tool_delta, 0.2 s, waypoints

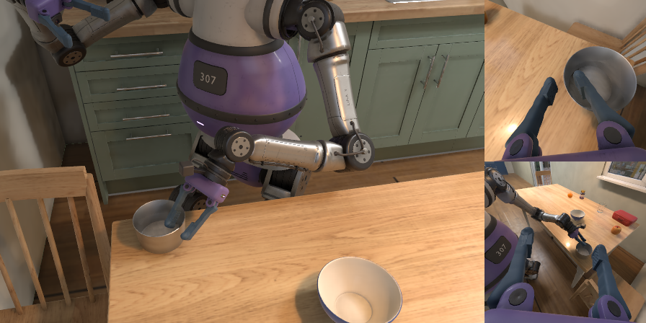R -326 323 879, 85 31 -43, -49 19 -85, 100. L -123 651 614, -53 65 -54, -79 -14 60, 30. Camera 711, 1 61 79, 100 -1 0

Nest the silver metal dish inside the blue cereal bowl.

L500500500501499501470
